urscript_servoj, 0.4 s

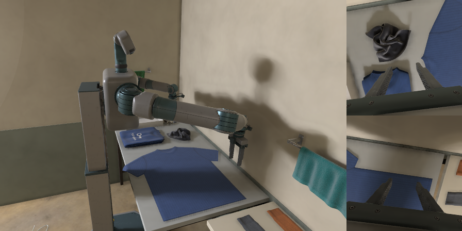R joints 84 31 -105 81 -93 71 -134, 683 -210 164, 1 0 -100, 7 -100 0, 74. L joints 46 71 -58 121 71 -86 50, 474 420 201, 5 1 -100, 8 -100 0, 73. Torso joints 849. Base. Camera -20 -1238 900, 27 89 -36, 96 -28 2
servoj([1.4607, 0.5492, -1.8296, 1.4087, -1.6219, 1.2341, -2.3311]) # right
rq_move(108) # right
servoj([0.8010, 1.2418, -1.0070, 2.1040, 1.2411, -1.5054, 0.8768]) # left
rq_move(109) # left
set_torso([0.849])
set_base([0.000, 0.000, 0.0000])

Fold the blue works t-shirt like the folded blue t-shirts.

servoj([1.4483, 0.6206, -1.8487, 1.4062, -1.6212, 1.2014, -2.4037]) # right
rq_move(120) # right
servoj([0.8669, 0.9535, -1.0634, 1.9373, 1.1019, -1.5693, 0.9461]) # left
rq_move(121) # left
